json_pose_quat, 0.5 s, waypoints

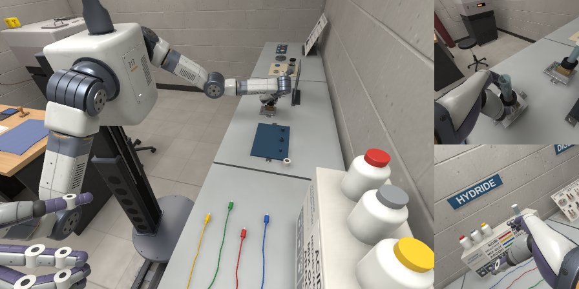R 262 -539 1272, 82 45 -35, 54 -82 21, 96, tips 15 -12 123, 21 106 124, 4 106 125, -13 107 122, -28 104 102. L 635 424 920, 28 42 -87, 84 -55 0, 35, tips 15 -21 124, 25 -70 126, 7 -71 125, -9 -40 59, -21 -40 54. Base. Camera 464 -655 1513, -11 75 -65, 99 9 -6
{"right": {"position": [0.262, -0.539, 1.272], "rotation": [0.078, -0.767, -0.292, -0.566], "gripper": 0.096, "thumb": [0.015, -0.012, 0.123], "index": [0.021, 0.106, 0.124], "middle": [0.004, 0.106, 0.125], "ring": [-0.013, 0.107, 0.122], "little": [-0.028, 0.104, 0.102]}, "left": {"position": [0.635, 0.424, 0.920], "rotation": [0.121, -0.850, -0.459, -0.227], "gripper": 0.035, "thumb": [0.015, -0.021, 0.124], "index": [0.025, -0.070, 0.126], "middle": [0.007, -0.071, 0.125], "ring": [-0.009, -0.040, 0.059], "little": [-0.021, -0.040, 0.054]}, "base": [0.000, 0.000, 0.000]}

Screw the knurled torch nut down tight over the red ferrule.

{"left": {"position": [0.634, 0.427, 0.920], "rotation": [0.041, -0.952, -0.163, -0.257], "gripper": 0.020, "thumb": [0.016, -0.041, 0.119], "index": [0.023, -0.059, 0.123], "middle": [0.006, -0.062, 0.122], "ring": [-0.010, -0.042, 0.057], "little": [-0.021, -0.041, 0.051]}}
